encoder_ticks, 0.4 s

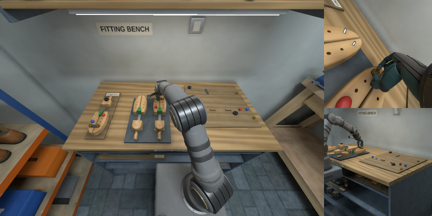R joints -33 35 -17 87 9 23 3, 591 193 58, 0 0 -100, 98 20 0, 7, tips 14 25 90, 15 51 92, 6 38 53. Torso joints 474. Base. Head 0 49. Camera 18 159 623, 65 0 -76, 0 -100 0
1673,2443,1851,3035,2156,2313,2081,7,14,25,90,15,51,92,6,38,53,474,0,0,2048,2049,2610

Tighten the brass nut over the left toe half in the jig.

1962,2468,2162,2973,2245,2387,1620,10,14,22,91,15,54,92,6,38,53,474,0,0,2048,2048,2610
